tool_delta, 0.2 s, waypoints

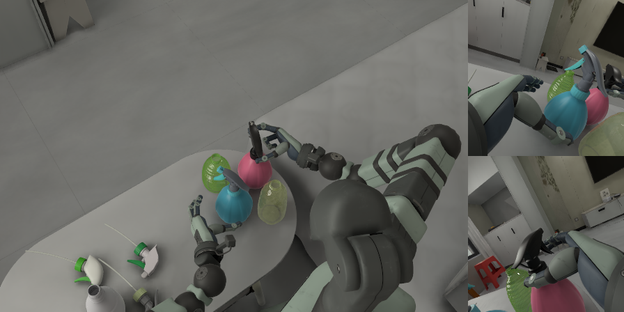R 64 1063 714, -97 12 -19, -21 -18 96, 71, tips 12 -3 105, 20 80 105, 6 79 105, -8 35 50. L -27 1105 548, 53 37 76, 82 0 -57, 81, tips 13 20 98, 18 -98 99, 4 -99 100, -10 -99 97. Camera 1624, 1 84 54, 100 -1 0

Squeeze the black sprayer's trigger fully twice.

R500500500500500500510t500492498i500509499m499512500r500499504 L500500500t500500500i500499500m500500501r500500500
